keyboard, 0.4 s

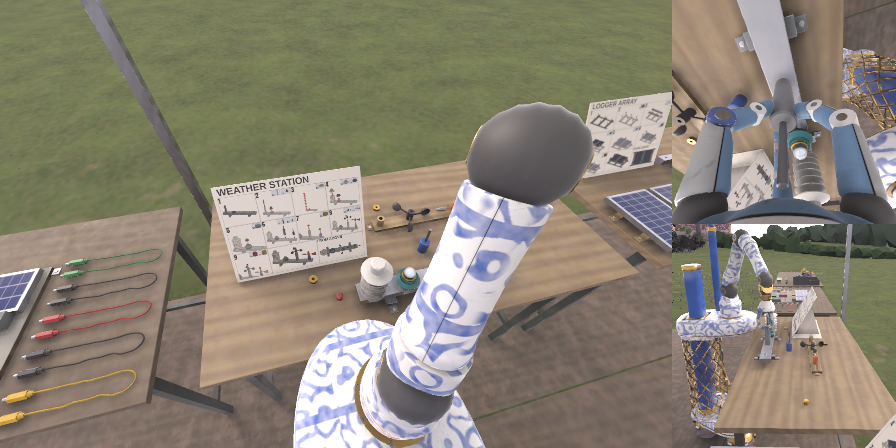R 346 607 403, 0 100 0, -53 0 -85, 26, tips 0 -21 146, 15 12 145, -21 7 146. Base. Head -14 50. Camera 757, 0 77 64, 100 0 0

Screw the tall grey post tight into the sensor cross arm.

> r1 e14 l1 x15 index 1 -2 0 middle 2 1 -1
